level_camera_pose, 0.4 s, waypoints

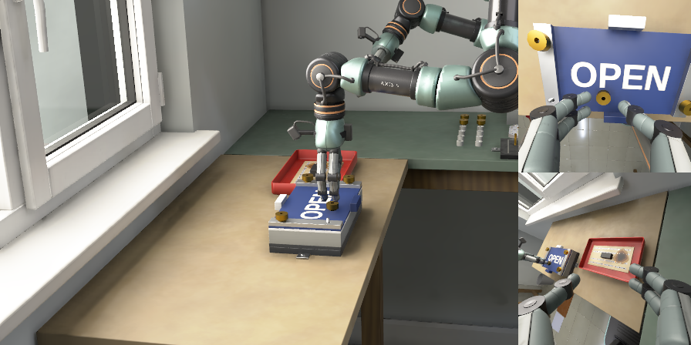R 226 462 2101, -59 66 -46, -12 50 86, 69, tips 0 -44 145, 12 43 147, -12 42 146. L 114 564 1616, 0 100 0, 27 0 96, 38, tips 0 28 145, 12 -27 147, -12 -27 147. Base. Camera 664, -2 31 95, 100 5 0
R557616775441566454488550586069t500500500i500500500m500500500 L529641654500600500527500596038t500500500i500500500m500500500 B500500500

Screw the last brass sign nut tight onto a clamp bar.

L528646654500600500527500596027t500495500i500505500m500505500
